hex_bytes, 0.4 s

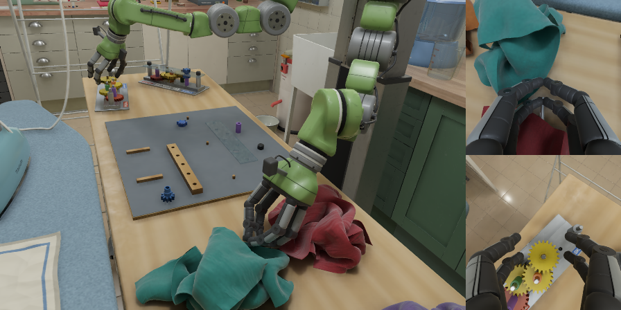R -429 385 1207, -42 88 22, 46 0 89, 70, tips 18 -43 147, 18 43 147, -18 43 147, -18 -43 147. L 62 428 463, -47 81 -35, -59 0 81, 0, tips 18 6 146, 18 -6 147, -18 -6 145, -18 6 145. Base. Camera 454, 2 49 87, 100 -4 0

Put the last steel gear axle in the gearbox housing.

80080080080080080070880080080080080080080080080080080080087792A84E7737F58D1FFF8007E27EB80083E7EE80083D7E48007C07F0800800800
